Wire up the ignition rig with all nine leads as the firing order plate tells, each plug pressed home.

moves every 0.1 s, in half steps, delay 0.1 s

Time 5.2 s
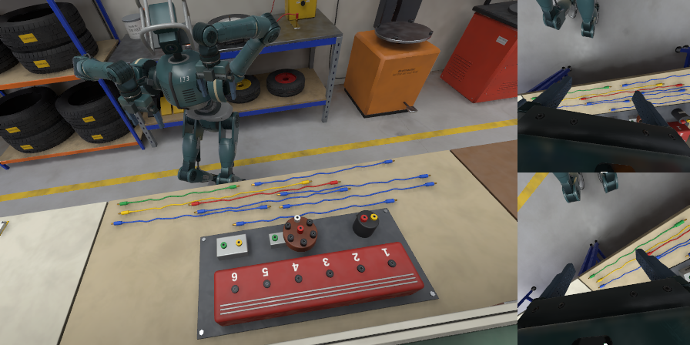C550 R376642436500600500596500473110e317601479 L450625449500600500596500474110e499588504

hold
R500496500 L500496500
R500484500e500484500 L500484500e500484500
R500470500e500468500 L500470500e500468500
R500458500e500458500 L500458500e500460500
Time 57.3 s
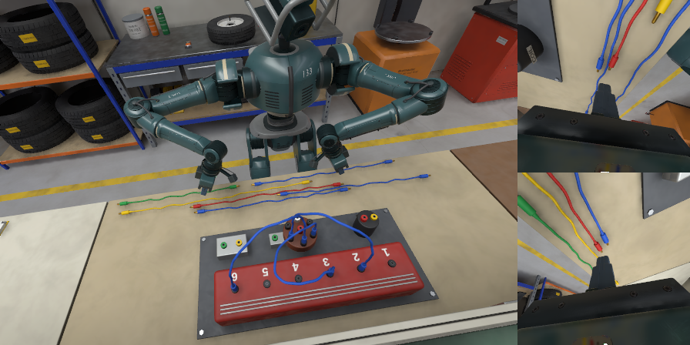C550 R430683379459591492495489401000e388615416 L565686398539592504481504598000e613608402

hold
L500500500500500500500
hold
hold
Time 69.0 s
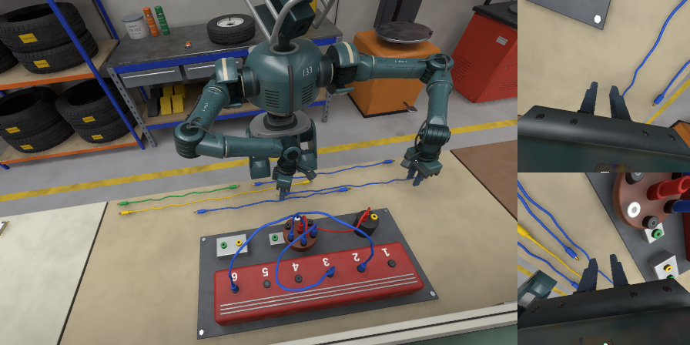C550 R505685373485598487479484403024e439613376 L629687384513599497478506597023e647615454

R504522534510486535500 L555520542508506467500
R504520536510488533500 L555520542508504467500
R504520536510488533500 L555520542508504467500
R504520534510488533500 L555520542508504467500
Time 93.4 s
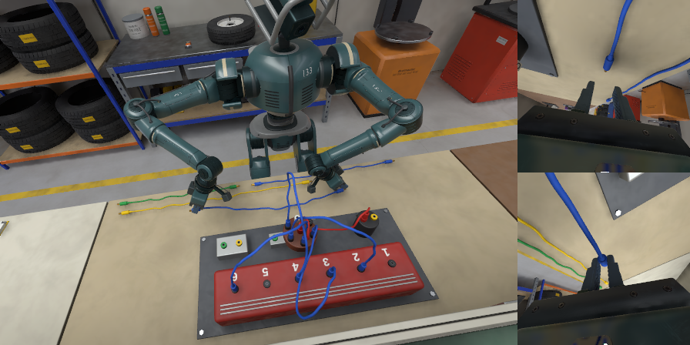C550 R426682360456589490490485402014e392611408 L568698394562576520469500595034e599618394

hold
L498516498502500498500
L496534498502500496500
L496550498
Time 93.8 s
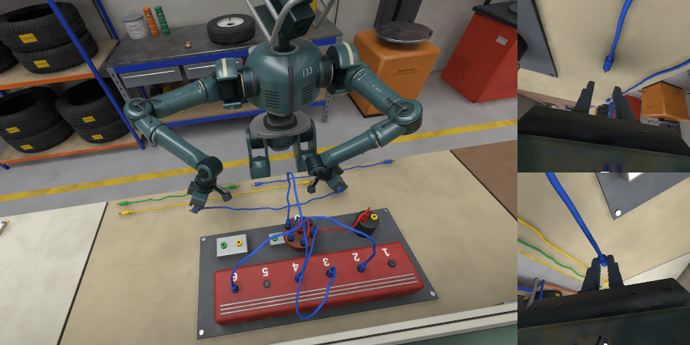C550 R426682361456589490490485402014e392611408 L568699394562576520469500595034e598619393

L496556498500500498500
L498542498500500498500
L498520498
L500506500
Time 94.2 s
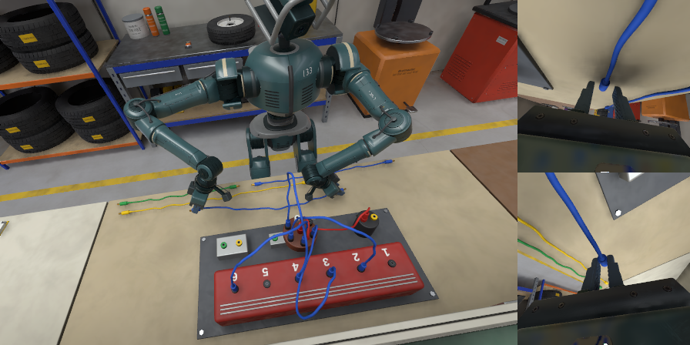C550 R426682360456589490490485402014e392611408 L568710393564574521469500595034e594626393

L500502500
hold
L500500500500500500466
hold
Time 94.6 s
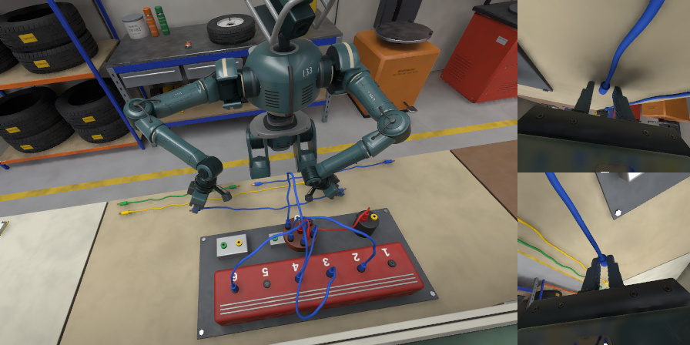C550 R426682360456589490490485402014e392611408 L567711393564574520469500595034e593627393

L500500500
hold
hold
hold
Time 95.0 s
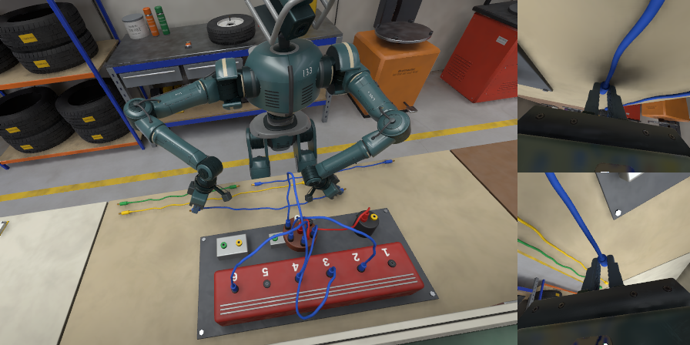C550 R426682361456589490490485402014e392611408 L567711393564574521469500595014e593627393

L500498500
R503498492498502496500 L498490500498498502500
R508494483497504492500 L496478500497496506500
R517490468494508487500 L492460499491496513500
R523488453492510481500 L489444495488494517500
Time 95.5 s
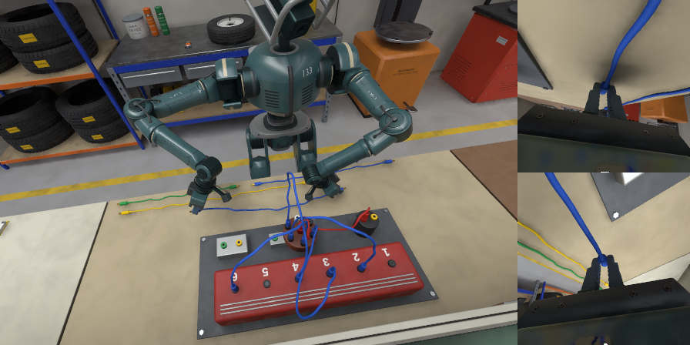C550 R427681359458590490488484402014e393611408 L567708393562576520468501595014e595625393

R528486443489512477500 L487438491486492522500
R529484438489514475500 L485438488485490524500
R531484436489514473500 L484440486481490526500
R531484434487514473500 L484444484481490528500
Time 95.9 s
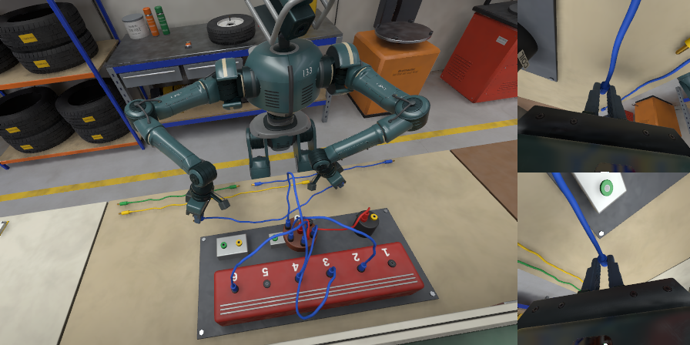C550 R432678347473595487476480405014e395610405 L564695391548586514462506592014e605616396

R531484436487512473500 L486446481481490528500
R531482436489514473500 L486446479481490528500
R533484438489514475500e518494480 L484444480481490528500
R536484442487514475500 L482446480481490528500e540472534
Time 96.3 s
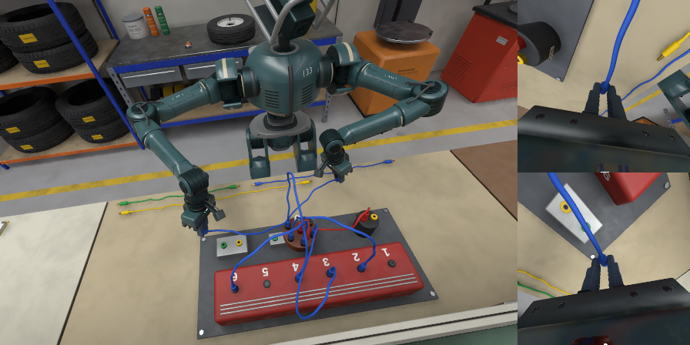C550 R439675332491598481462479410014e398611401 L561683387528596503453510588014e615609403

R545484449487514473500 L481452476481490528500
R551484456487514473500 L477460472481490528500
R556486462489514473500 L470474465481488528500
R559486467489514473500 L465484458481488528500
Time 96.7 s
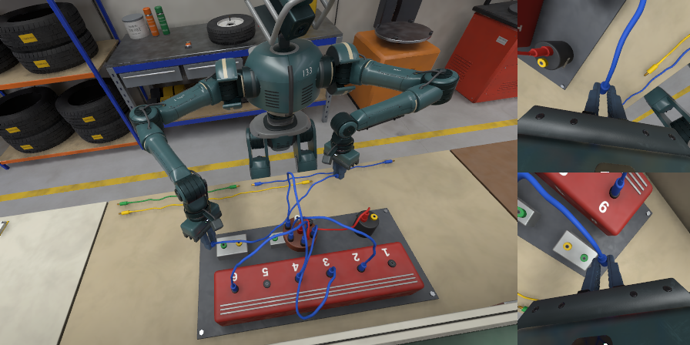C550 R448672322506596473450480416014e402611397 L557673383509599492445512583014e623605410

R561486467487514475500 L462490452479490528500
R561486467487514475500 L462494450479490528500
R563486467489512473500 L460496450479490528500
R563486467489512473500 L460496450481490530500
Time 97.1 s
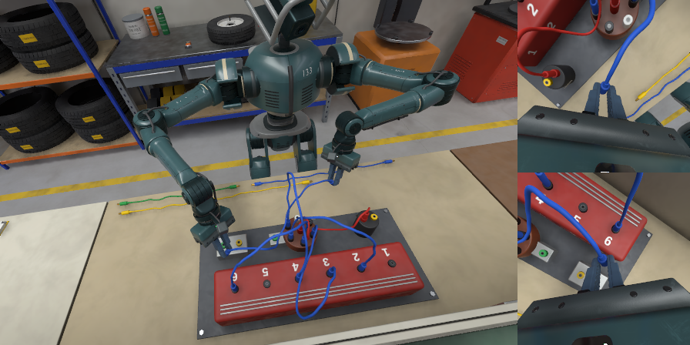C550 R461668314521591463437483424014e405612394 L549669373490597477436511576014e625608411

R563486467489514473500 L460496450481490530500
R561488467489514473500 L460498448479490528500
R559496465489512475500 L456510449479490527500
R554510462490510479500e530512479 L456522447481490526500e487538487
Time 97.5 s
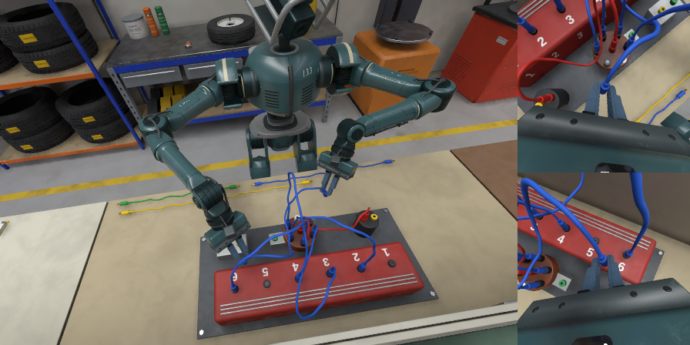C550 R476665306536580453426493433014e410615390 L540669360470586459427507568014e625614411

R546524459492510483500 L458536446485492524500
R538532462493508489500 L462542452486494520500
R525530471495504492500 L472536465490494515500
R514520482 L483524478493496509500
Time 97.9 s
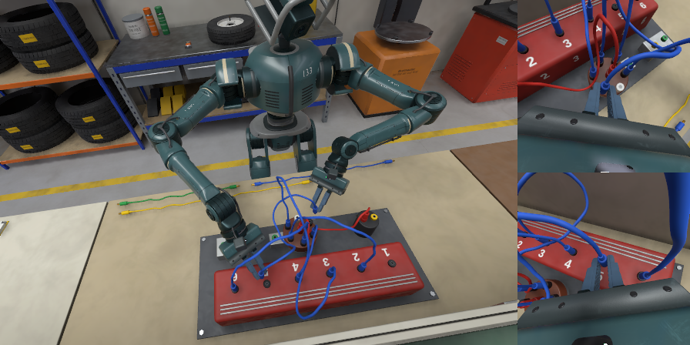C550 R486668298542573446421499438014e417619385 L531675350460576448423502563014e621623408

R507508491498500498500 L493512491
hold
L500500500
hold
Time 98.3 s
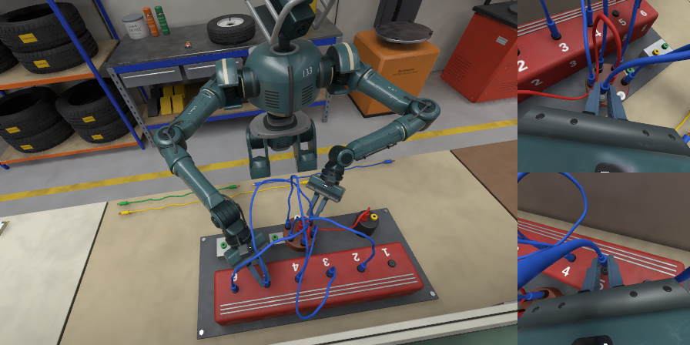C550 R489672295543571444421500439014e420621384 L528679346457571444421501561014e619628407

hold
hold
hold
hold
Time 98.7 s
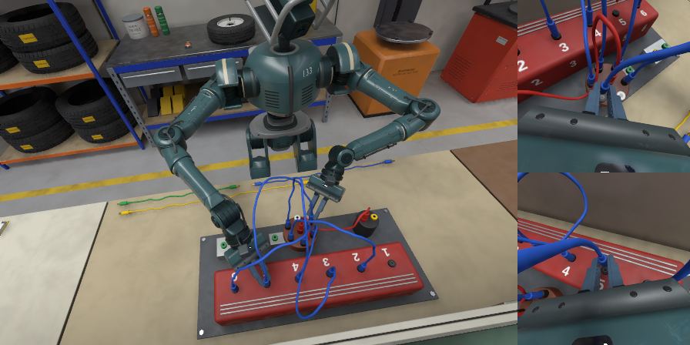C550 R489672295543571444421500439014e420621384 L528679346457571444421501561014e619628407

hold
R500502500 L500500500500500502500
R500506504 L500504504
R501512508500500498500 L501510508498500504500
R499512510 L499510510496500504500
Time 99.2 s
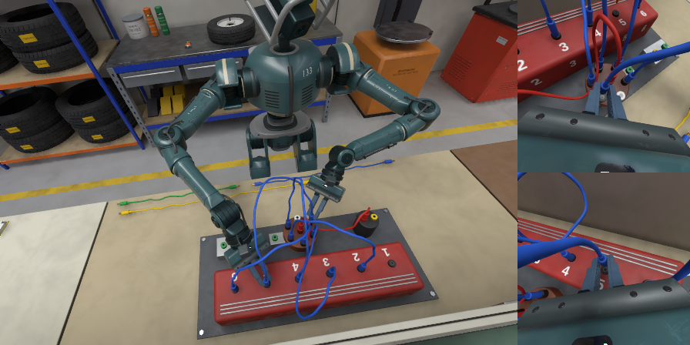C550 R489673295543571444421500439014e419621384 L528680346456571444421500561014e620628407

R499510508 L499510510496500504500
R499510506 L501508506
R500510502 L502508502
R500510500 L500510500
